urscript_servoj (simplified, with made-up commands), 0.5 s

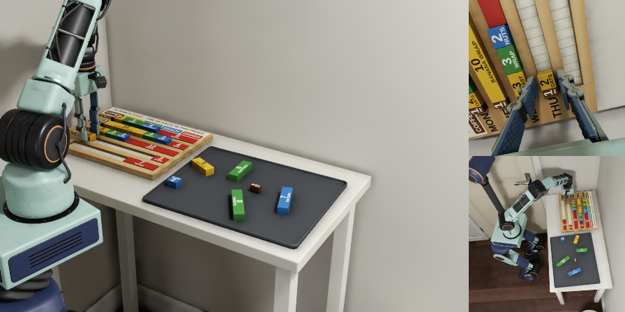R joints -22 44 33 92 -28 53 -38, 409 380 45, -1 0 -100, -98 -22 1, 35. Torso joints 303. Base. Camera -548 -1069 845, 65 60 -46, 69 -73 1
servoj([-0.3849, 0.7703, 0.5739, 1.6112, -0.4880, 0.9173, -0.6573])
rq_move(190)
set_torso([0.303])
set_base([0.000, 0.000, 0.0000])

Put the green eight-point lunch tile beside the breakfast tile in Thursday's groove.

servoj([-0.3659, 0.7303, 0.5889, 1.6216, -0.4695, 0.9406, -0.6681])
rq_move(189)
